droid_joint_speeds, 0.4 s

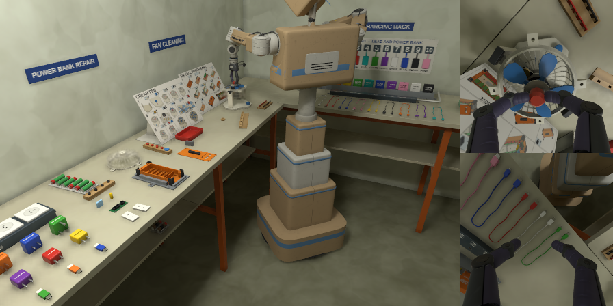R joints 114 43 -115 129 -73 8 84, 310 -280 1047, 0 0 -100, 1 100 0, 52, tips 0 -35 146, 0 34 147. L joints 97 16 -118 48 -74 22 131, 512 287 1007, 0 0 -100, -99 -12 0, 19, tips 0 19 129, 0 -17 130. Torso joints 615. Base. Camera -1593 913 1587, 86 -23 -46, -28 -96 -4

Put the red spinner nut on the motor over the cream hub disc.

[0.00, 0.00, 0.00, -0.01, 0.00, 0.00, 0.00, 0.59, 0.000, 0.000, 0.000, 0.000, 0.000, 0.000, -0.02, -0.01, 0.00, -0.02, 0.01, 0.00, 0.00, 0.96, 0.000, 0.004, 0.000, 0.000, -0.003, 0.003, 0.000, 0.000, 0.000, 0.000]
